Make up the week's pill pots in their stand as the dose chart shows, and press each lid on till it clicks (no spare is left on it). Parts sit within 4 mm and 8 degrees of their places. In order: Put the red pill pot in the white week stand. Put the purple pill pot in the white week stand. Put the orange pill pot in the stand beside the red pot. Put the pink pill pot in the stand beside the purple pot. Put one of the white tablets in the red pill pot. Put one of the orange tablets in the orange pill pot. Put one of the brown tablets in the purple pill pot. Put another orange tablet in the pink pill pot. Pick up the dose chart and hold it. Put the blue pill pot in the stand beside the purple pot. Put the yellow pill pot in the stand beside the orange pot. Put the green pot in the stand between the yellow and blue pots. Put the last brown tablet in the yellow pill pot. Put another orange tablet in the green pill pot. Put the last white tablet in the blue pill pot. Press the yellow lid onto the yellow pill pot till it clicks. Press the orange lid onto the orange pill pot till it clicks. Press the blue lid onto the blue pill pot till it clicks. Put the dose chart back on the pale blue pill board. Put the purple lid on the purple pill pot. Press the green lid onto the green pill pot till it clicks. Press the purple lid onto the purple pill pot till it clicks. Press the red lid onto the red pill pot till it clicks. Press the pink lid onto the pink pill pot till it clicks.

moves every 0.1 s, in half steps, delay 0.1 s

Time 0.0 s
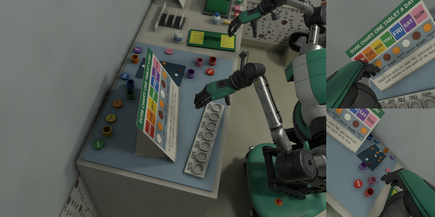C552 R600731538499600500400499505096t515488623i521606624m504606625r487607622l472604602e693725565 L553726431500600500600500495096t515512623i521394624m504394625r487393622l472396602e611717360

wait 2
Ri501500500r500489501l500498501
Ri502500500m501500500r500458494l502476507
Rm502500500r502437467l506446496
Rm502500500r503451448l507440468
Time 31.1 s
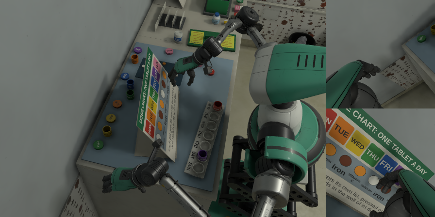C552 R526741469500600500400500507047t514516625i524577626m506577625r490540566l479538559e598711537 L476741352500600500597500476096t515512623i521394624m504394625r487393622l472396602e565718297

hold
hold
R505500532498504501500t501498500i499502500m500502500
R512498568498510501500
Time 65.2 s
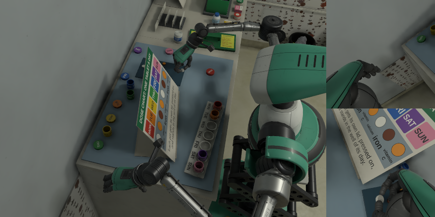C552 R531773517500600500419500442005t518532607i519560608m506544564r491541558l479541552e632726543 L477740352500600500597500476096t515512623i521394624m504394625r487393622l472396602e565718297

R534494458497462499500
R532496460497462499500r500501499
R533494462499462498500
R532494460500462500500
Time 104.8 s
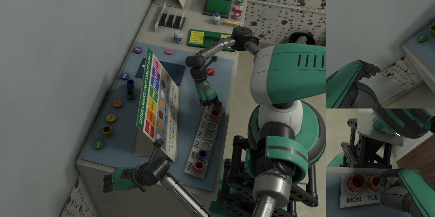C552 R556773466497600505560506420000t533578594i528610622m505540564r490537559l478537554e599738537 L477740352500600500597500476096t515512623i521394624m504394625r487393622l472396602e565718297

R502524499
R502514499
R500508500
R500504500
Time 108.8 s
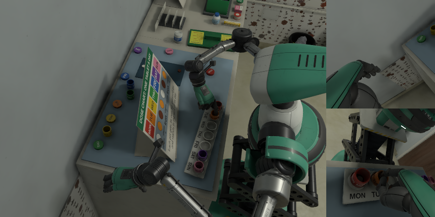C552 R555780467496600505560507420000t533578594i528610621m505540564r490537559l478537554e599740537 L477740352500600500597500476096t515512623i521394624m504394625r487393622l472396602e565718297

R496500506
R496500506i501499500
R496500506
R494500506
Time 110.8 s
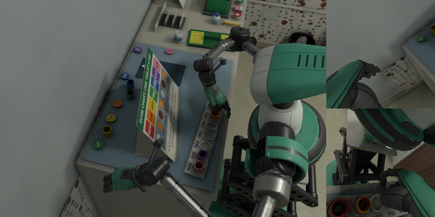C552 R565767455500600501560501420000t533578594i529610621m505540564r490537559l478537554e595737536 L477740352500600500597500476096t515512623i521394624m504394625r487393622l472396602e565718297

hold
hold
R486506520503500501500
R471512538506500504500
R460518553506500506500
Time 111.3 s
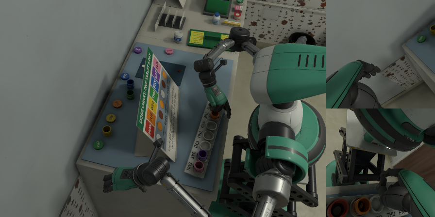C552 R565767455500600501560501420000t533578594i529610621m505540564r490537559l478537554e596737536 L477740352500600500597500476096t515512623i521394624m504394625r487393622l472396602e565718297

R457520556506500506500
R463528550
R475534537
R486536520
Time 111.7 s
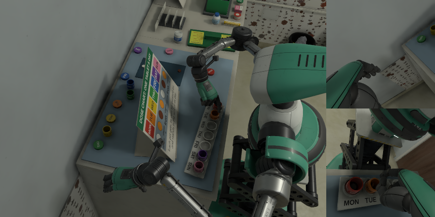C552 R556772466497600504560506420000t533578594i529610621m505540564r490537559l478537554e599737537 L477740352500600500597500476096t515512623i521394624m504394625r487393622l472396602e565718297

R496534506e504502501
R500524500
R502514499
R501508497
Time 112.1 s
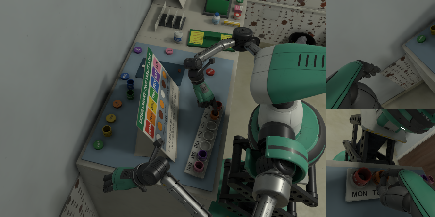C552 R554779469497600505560506420000t533578594i529610621m505540564r490537559l478537554e600738538 L477740352500600500597500476096t515512623i521394624m504394625r487393622l472396602e565718297

R499504498
R497502499
R495500498
R494500496
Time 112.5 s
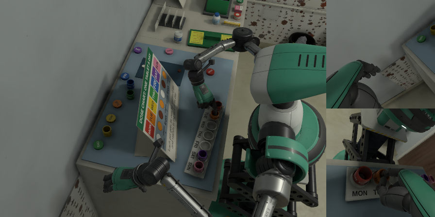C552 R554780469496600505560506420000t533578594i529610621m505540564r490537559l478537554e600739537 L477740352500600500597500476096t515512623i521394624m504394625r487393622l472396602e565718297

R494500496
R494500496
hold
R497502497i499499500
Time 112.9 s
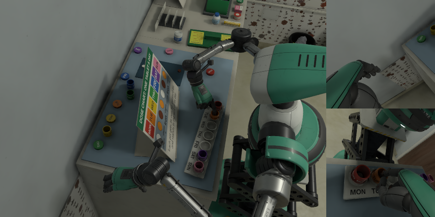C552 R553780468497600505560506420000t533578594i529610621m505540564r490537559l478537554e598739537 L477740352500600500597500476096t515512623i521394624m504394625r487393622l472396602e565718297

R497502497
R497504497
R499506498
hold
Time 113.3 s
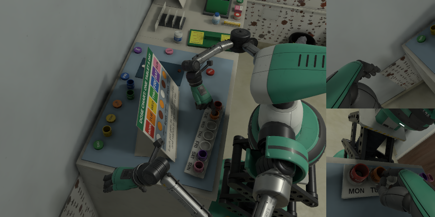C552 R552780467497600505560506420000t533578594i528610621m505540564r490537559l478537554e597740536 L477740352500600500597500476096t515512623i521394624m504394625r487393622l472396602e565718297

R503504503i501499501
R501496504
R501484502
R501464497
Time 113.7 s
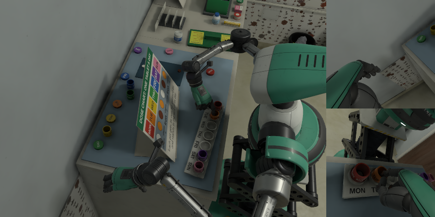C552 R552781467497600505560506420000t533578594i529610622m505540564r490537559l478537554e598740536 L477740352500600500597500476096t515512623i521394624m504394625r487393622l472396602e565718297

R504448494
R522448477
R543458459497500497500
R549472452494500496500
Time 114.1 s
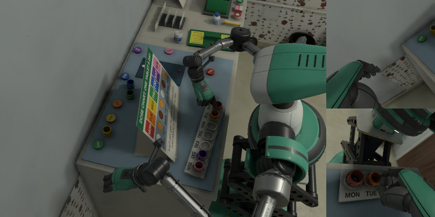C552 R554772465496600505560506420000t533578594i529610622m505540564r490537559l478537554e596737536 L477740352500600500597500476096t515512623i521394624m504394625r487393622l472396602e565718297

R546482456494500494500
R538488463494500494500e496496499
R528492473
R515496484
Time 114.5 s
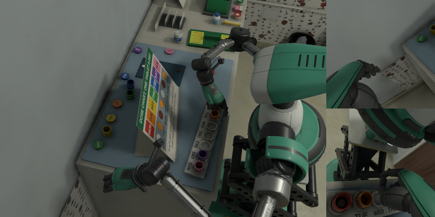C552 R563768457499600501560502420000t533578594i529610622m505540564r490537559l478537554e596737536 L477740352500600500597500476096t515512623i521394624m504394625r487393622l472396602e565718297

hold
hold
hold
Rt500498503i499500500
Rt499485516i496499501m501500502r500501500
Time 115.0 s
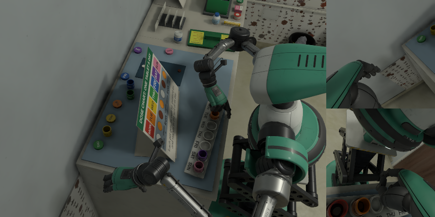C552 R565767454500600500560500420000t533578594i529610622m505540564r490537559l478537554e595737536 L477740352500600500597500476096t515512623i521394624m504394625r487393622l472396602e565718297

Rt494456530i491498501m501501505r500501501l500500501
Rt489430527i490497502m501502507r500501503
Rt486430512i492497501m501501506r500502506l501501504
Rt488453500i495498501m500502505
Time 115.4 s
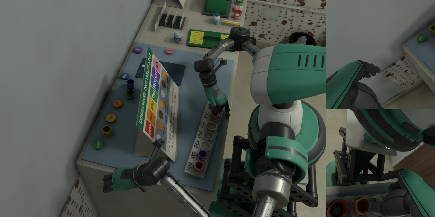C552 R565767454500600500560500420037t525523627i519608623m506542570r490538561l478537555e595737536 L477740352500600500597500476096t515512623i521394624m504394625r487393622l472396602e565718297

Rt493477496
Rm500501502
Rr500501501l500501501
hold
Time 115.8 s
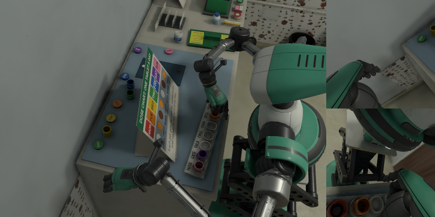C552 R565767454500600500560500420071t516489623i515606624m506543574r490540565l479539559e595737536 L477740352500600500597500476096t515512623i521394624m504394625r487393622l472396602e565718297

R499500504t499501500i499493502r500500501
R489502528500506500500t499507501i499488502
R474504556500514500500t500512501i500485500
R462508582500524500500t500513499i500488495
R457510597500530500500t500511494i500490488
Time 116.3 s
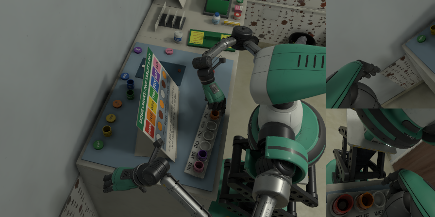C552 R563767459500600500556500417058t515496624i515593626m506543574r490540566l479539559e600736538 L477740352500600500597500476096t515512623i521394624m504394625r487393622l472396602e565718297

R455510599500536500500t500511488i501489484
R457510597500538500500t501511484i502490488
R457508592502538499500t501511488i502490494
R458508588502538499500t501513494i501491499
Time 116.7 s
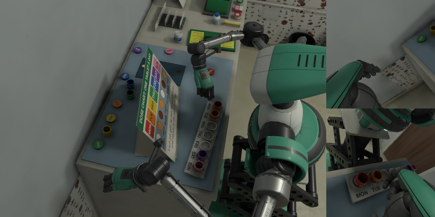C552 R555769477500600499537499407036t516510616i516579611m506543574r490540566l479539559e613734542 L477740352500600500597500476096t515512623i521394624m504394625r487393622l472396602e565718297

R459508585503540501500i500495500
R461508585503540501500t500501499i500499499
R461508586500538500500t500502499i501497499m500500498r500500498l500500499
R459510587500538500500t500499500i500499500m500501500r499500500l500500501
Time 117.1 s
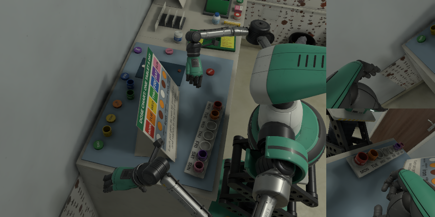C552 R546771496501600500510500400018t517524607i517569608m506543574r490540566l479539559e619732543 L477740352500600500597500476096t515512623i521394624m504394625r487393622l472396602e565718297

R457510592503540501500t500503500l500500501e504492501
R457512597503538501500t500502499i500497499r500501500l501500500e498494501
R457514592503534501500t500501500i500501500m500500501r501500500
R460522583503528501500
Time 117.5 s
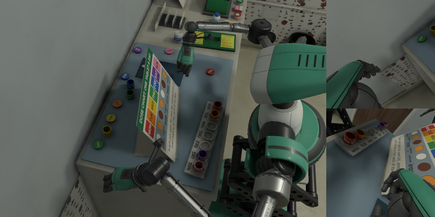C552 R536773518501600499478499403016t517525606i517568607m506544574r490540566l479539560e620731543 L477740352500600500597500476096t515512623i521394624m504394625r487393622l472396602e565718297

R466528565501520502500
R477534547501514502500r499500500l500500501
R490524525503508501500
R496510508
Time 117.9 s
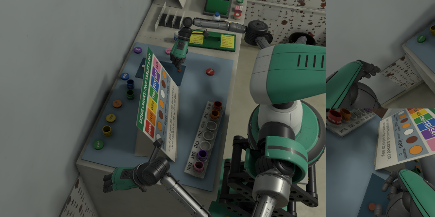C552 R530778532500600499463499407017t517525606i517569607m506544575r491540566l479539559e616733542 L477740352500600500597500476096t515512623i521394624m504394625r487393622l472396602e565718297

hold
R501500497500500500500
R502502499
R500518500
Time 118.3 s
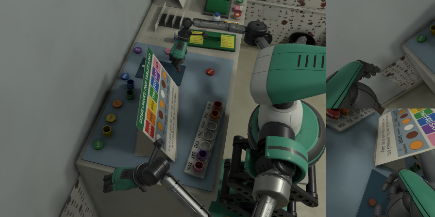C552 R529780534500600500461500408017t517525606i517569607m506544575r490540566l479539560e616733542 L477740352500600500597500476096t515512623i521394624m504394625r487393622l472396602e565718297

R499536498
R499542498
R500536500t500502500i500498500
R500524500t501505500i501496500
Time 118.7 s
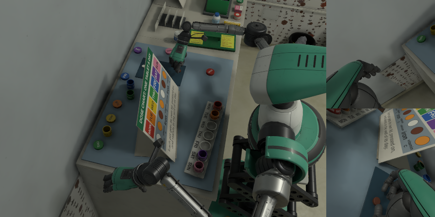C552 R529787534500600500461500408017t517525606i517569607m506544575r490540566l479539560e616735542 L477740352500600500597500476096t515512623i521394624m504394625r487393622l472396602e565718297

Ri501495500
R500502500i500496500
Ri500496500
Rt500501500i500496500
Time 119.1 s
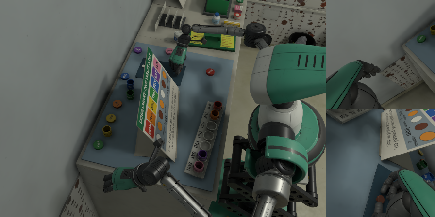C552 R529790534500600500461500408010t518530606i518564607m506544575r490540566l479539560e615736542 L477740352500600500597500476096t515512623i521394624m504394625r487393622l472396602e565718297

Rt500502500i501496500
Rt500503500i501495500
Rt500504500i500495500
Rt500501499i500499499
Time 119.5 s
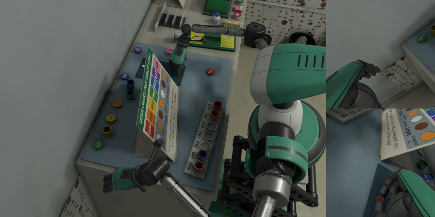C552 R528790534500600500461500408006t518531607i518560608m507544575r490540566l479539560e615736542 L477740352500600500597500476096t515512623i521394624m504394625r487393622l472396602e565718297

Rt501505497i501496497m500500497r500500498l500500498
Rt501508495i502492495r500500497
Rt501509495m500500497l501500497
R502496499t500510495i501490495m500500497r500500497
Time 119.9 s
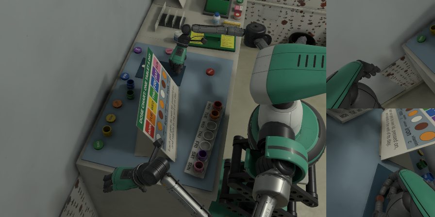C552 R528790534500600500461500408006t518532607i518560608m507544573r490540565l479539559e615736542 L477740352500600500597500476096t515512623i521394624m504394625r487393622l472396602e565718297

R502478499m500500497r500500497l501501497
R501452497m500500497r500500497
R503430480500496500500t501510495m500500497r500500497l500500498
R505422456500494500500m500500497r500501497l500500498
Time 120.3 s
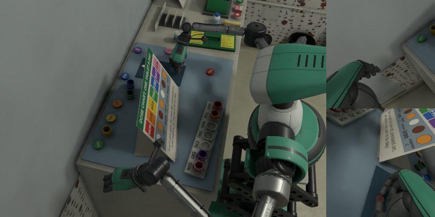C552 R529787534500600500461500408005t517532607i518560608m507544569r490540561l479540555e616735542 L477740352500600500597500476096t515512623i521394624m504394625r487393622l472396602e565718297

R511442424500492500500
R515470401499490498500m500500497r500501498l500501498e507488502
R517488389499488498500e503492501
R516490386500488500500e496498499
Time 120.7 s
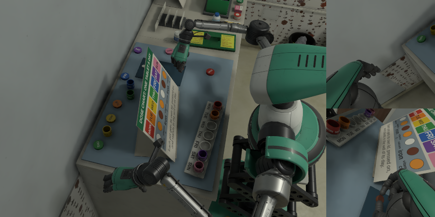C552 R531774519500600500466500406005t517532607i518560608m507544565r490541558l478540553e618732543 L477740352500600500597500476096t515512623i521394624m504394625r487393622l472396602e565718297

R518494385498486501500m500501499r500501499l500501499e489504498
R518492385498486501500e480506497
R518494385497486499500e471510496
R516494386498484501500r500501499e461512493
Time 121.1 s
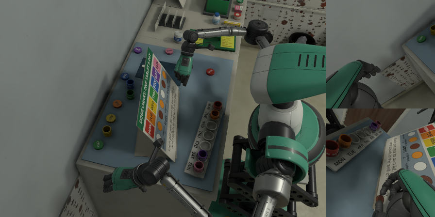C552 R533772498500600501474501403006t517532607i518560608m507545563r490541557l478541551e616732542 L477740352500600500597500476096t515512623i521394624m504394625r487393622l472396602e565718297

R516492386498484501500e454512489
R516494388500484500500e446512486
R516494388500484500500
R516492388498486501500
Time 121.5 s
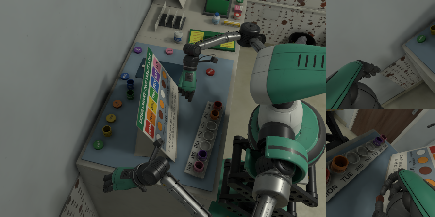C552 R537771471500600501487501401006t517532607i518560608m507545563r490542556l478542551e606735540 L477740352500600500597500476096t515512623i521394624m504394625r487393622l472396602e565718297

R516494386498486501500
R516494386498486501500
R518492385500486500500e419506453
R518492387500486500500e419502447
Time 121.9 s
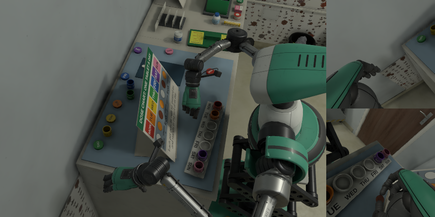C552 R540770450500600500496500400006t517532607i518560608m507545563r490542556l478542551e590738533 L477740352500600500597500476096t515512623i521394624m504394625r487393622l472396602e565718297

R516494388498486501500e422502439
R516496388498488501500
R515498395498490501500
R514504403498492501500
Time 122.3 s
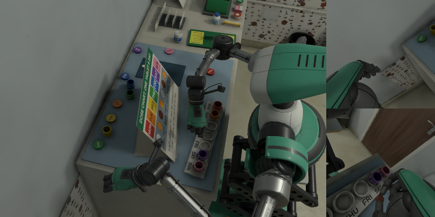C552 R544768422500600501508501400006t517532607i518560608m507545563r490542556l478542551e573738520 L477740352500600500597500476096t515512623i521394624m504394625r487393622l472396602e565718297

R511508419
R509510437498496501500
R506508464
hold
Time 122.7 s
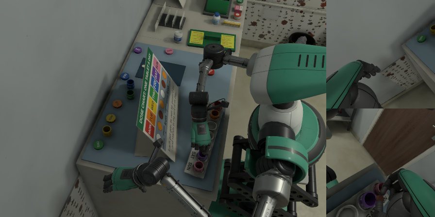C552 R546770405501600500512500401006t517532607i518560608m507545563r490542556l478542551e563739507 L477740352500600500597500476096t515512623i521394624m504394625r487393622l472396602e565718297

hold
hold
hold
hold
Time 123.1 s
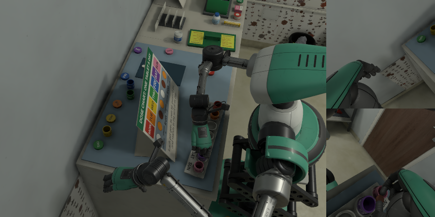C552 R547771403500600500513500401006t517532607i518560608m507545563r490542556l478542551e562740505 L477740352500600500597500476096t515512623i521394624m504394625r487393622l472396602e565718297

R504520505
R510538509501500502500e509510514
R509542507
R503532503
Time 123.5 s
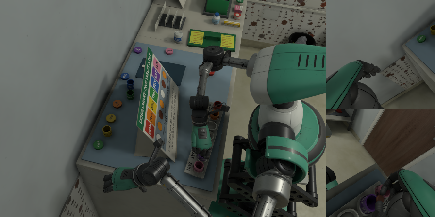C552 R548775404500600500513500401006t517532607i518560608m507545563r490542556l478542551e564741507 L477740352500600500597500476096t515512623i521394624m504394625r487393622l472396602e565718297

R501520502
R500510500t501507497i502492496
Rt500503499i500497499
Rt500499500i500501500
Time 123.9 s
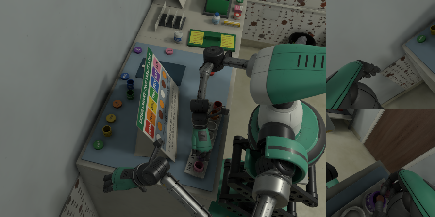C552 R548779405500600500513500401006t517532607i518560608m507545563r490542556l478542551e565743508 L477740352500600500597500476096t515512623i521394624m504394625r487393622l472396602e565718297

Rt500498500i500502500
Rt500497501i500503500
Rt500495500i499507500m500499504r500498502l500499501
Rt500495500i499507499m500500506r500498506l500500503
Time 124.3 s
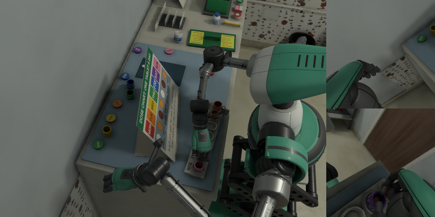C552 R548780404500600500513500401009t517530607i518562608m507545563r490542556l478542551e564743508 L477740352500600500597500476096t515512623i521394624m504394625r487393622l472396602e565718297

Rm500500506l500499503
Rt500499499i500502500m500500506l501498506
Rm500499505r500500502
R500494500r500500502l500500503
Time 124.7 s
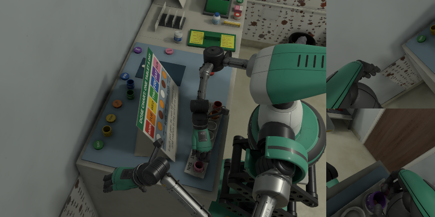C552 R548780404500600500513500401017t518525607i517568607m507544569r490540561l478541554e564743508 L477740352500600500597500476096t515512623i521394624m504394625r487393622l472396602e565718297

R499472498r500500502l500500502
R496448495r500500502
R489438487m500500501r500500502
R485446482
